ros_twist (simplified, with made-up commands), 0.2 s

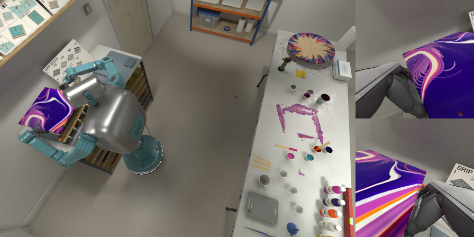R 575 -178 259, -1 42 -91, 100 -2 -1, 52, tips 12 1 124, 13 93 125, 6 43 71. L 578 180 261, -1 -42 -91, -100 0 1, 52, tips 13 0 125, 13 -90 125, 6 -43 71. Base. Camera -584 397 1430, 13 -43 -89, -97 -25 -3

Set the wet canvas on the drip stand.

right_twist: {linear: {x: 0.033, y: 0.018, z: -0.061}, angular: {x: 0.01, y: -0.03, z: -0.03}}
right_gripper: {position: 0.049}
right_thumb: {thumb_x: 0.000, thumb_y: 0.000, thumb_z: 0.000}
right_index: {index_x: 0.000, index_y: 0.000, index_z: 0.000}
right_middle: {middle_x: 0.000, middle_y: 0.000, middle_z: 0.000}
left_twist: {linear: {x: 0.023, y: 0.015, z: -0.057}, angular: {x: 0.00, y: -0.02, z: 0.02}}
left_gripper: {position: 0.051}
left_thumb: {thumb_x: 0.000, thumb_y: 0.000, thumb_z: 0.000}
left_index: {index_x: 0.000, index_y: 0.000, index_z: 0.000}
left_middle: {middle_x: 0.000, middle_y: 0.000, middle_z: 0.000}
cmd_vel: {linear: {x: 0.000, y: 0.000}, angular: {z: 0.00}}
